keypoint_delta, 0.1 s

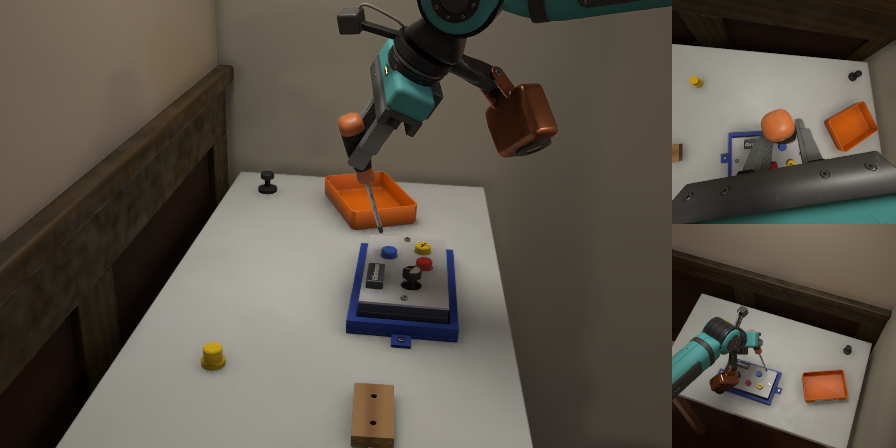R 35 278 822, -44 86 27, -4 -32 95, 30. Camera 470, 1 42 91, 100 -3 0

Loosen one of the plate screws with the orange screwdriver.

R532493527480482526489504469
